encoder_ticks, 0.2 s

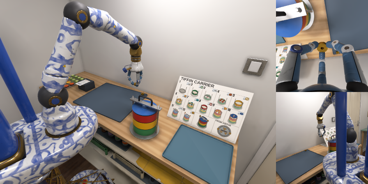R joints 4 22 7 99 -3 59 -63, 521 16 253, 1 1 -100, 39 92 1, 23, tips 0 -19 147, 18 10 146, -17 10 147. Torso joints 580. Base. Camera 23 -621 648, 54 68 -50, 78 -63 0
2093,2302,2131,3169,2016,2715,1331,23,0,-19,147,18,10,146,-17,10,147,580,0,0,2048

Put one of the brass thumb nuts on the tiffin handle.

2160,2237,2136,3262,2021,2691,1183,9,0,-9,143,7,4,140,-5,2,141,580,0,0,2048
